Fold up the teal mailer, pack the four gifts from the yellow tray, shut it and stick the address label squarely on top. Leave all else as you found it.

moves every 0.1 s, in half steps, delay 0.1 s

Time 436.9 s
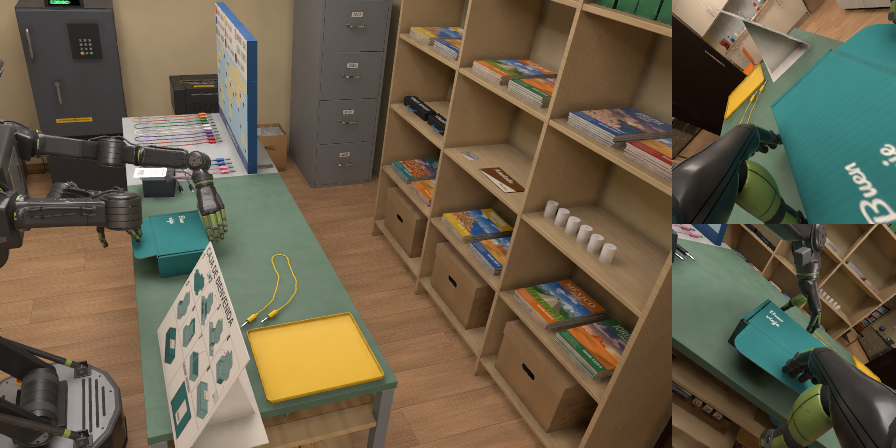C531 R355744606516598507591483537080t515500624i521594625m504595625r487595622l472596606e382681547 L418746634512599499463505593096t515512623i521396625m504394625r487393622l472397603e332701669

R485544510
R479540515m500499501
R483538515i501497501
R492536511499500498500i501497501m500501500
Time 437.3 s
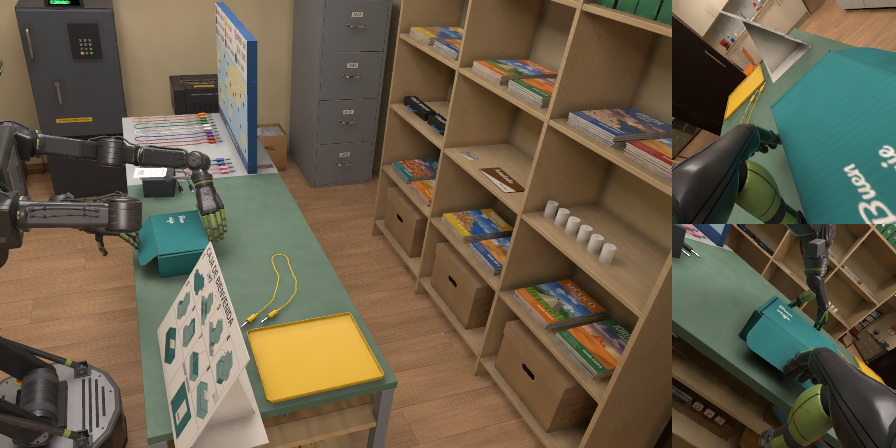C531 R352752608520598509590478537080t515500624i520596625m504594625r487595622l472596606e380688553 L417745633512599499463505593096t515512623i521396625m504394625r487393622l472397603e332701669

R510520511502500490500
R523500511507500483500e500492509
R532482511507500483500m500504500
R530472510505500488500i500501499m499507500 L496498496500502500500
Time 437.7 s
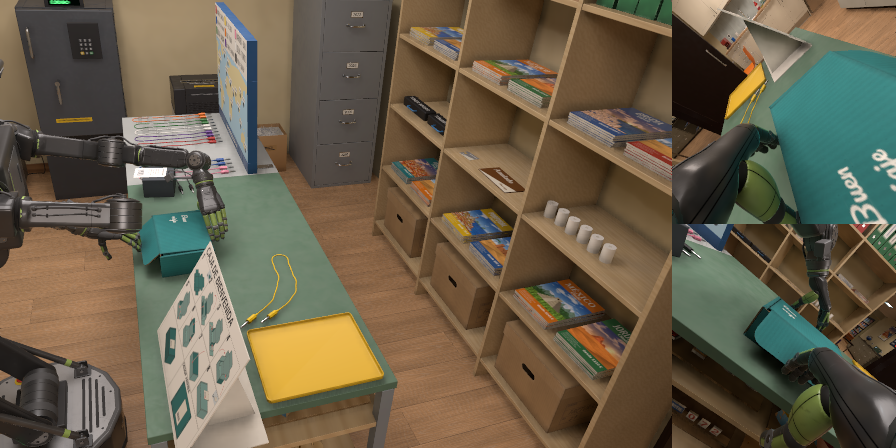C531 R354756610526596511589472537076t515500624i521593626m505589625r487592622l472596606e378691557 L418745634512599499463505593096t513512623i519395624m504394625r487393622l472397603e332701669

R519478506504500494500m499509500r500504499 Lt503501500
Ri500501500m499509500 L493498495i503498499
Rm499509500
Rm499509499 Lt503500500i504497499
